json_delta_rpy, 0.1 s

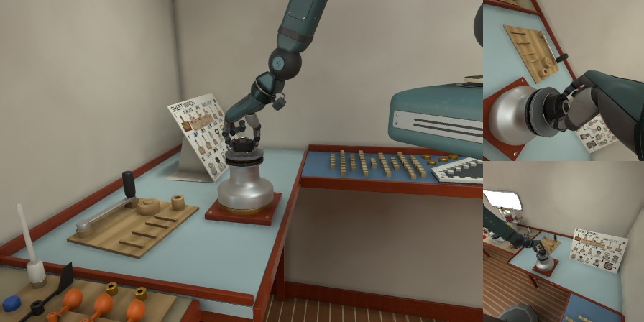R 516 268 193, 24 -17 -96, 62 78 1, 33, tips 8 13 124, 16 77 125, 6 45 63. Base. Camera -232 660 408, 85 -44 -30, -47 -88 -4

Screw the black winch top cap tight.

{"arm": {"rotation": {"roll": 2.6, "pitch": 2.6, "yaw": -5.0}, "grip": 0.18, "thumb": {"thumb_x": 1.9, "thumb_y": 0.3, "thumb_z": -0.1}}}
